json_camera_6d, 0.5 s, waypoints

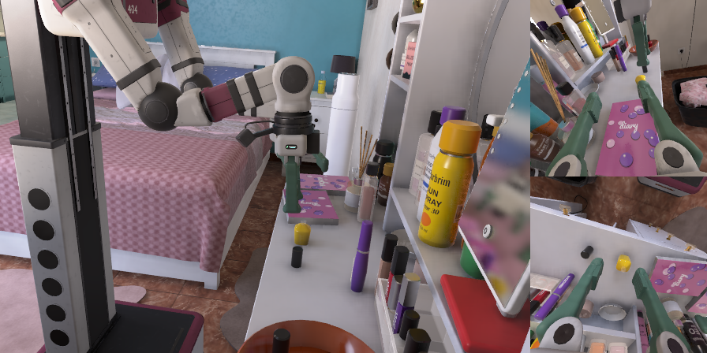R 50 38 713, 2 95 31, 13 -31 94, 48. L 91 -24 867, 22 48 -85, -97 12 -19, 58. Camera 375, 6 -94 -35
{"right": {"position": [0.050, 0.038, 0.713], "rotation": [-0.991, -0.018, 0.133, 0.132, -0.312, 0.941], "gripper": 0.048}, "left": {"position": [0.091, -0.024, 0.867], "rotation": [-0.009, -0.867, -0.498, -0.975, 0.118, -0.189], "gripper": 0.058}}

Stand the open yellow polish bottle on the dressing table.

{"right": {"position": [0.019, 0.019, 0.689], "rotation": [-0.982, 0.089, 0.165, 0.135, -0.275, 0.952], "gripper": 0.048}, "left": {"position": [0.079, -0.043, 0.884], "rotation": [-0.010, -0.870, -0.493, -0.975, 0.118, -0.188], "gripper": 0.058}}
